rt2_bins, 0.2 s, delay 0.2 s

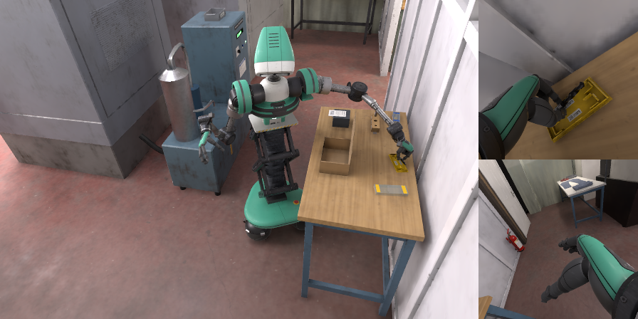R 363 -436 257, 66 44 -61, 58 -82 3, 96, tips 15 -12 123, 21 106 124, 4 106 125, -13 107 122, -28 104 102. L 468 625 29, -11 -10 -99, -39 -91 14, 2, tips 16 -34 124, 16 -56 126, 6 -45 63, -10 -43 56, -22 -42 51. Base. Camera 1722 -513 1302, -77 12 -63, 22 97 -9

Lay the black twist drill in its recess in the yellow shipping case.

0 128 128 128 128 128 128 0 128 128 128 128 128 128 128 128 128 128 128 128 128 128 128 128 128 128 128 128 128 231 128 131 128 127 124 128 128 128 130 128 128 128 128 128 128 128 128 128
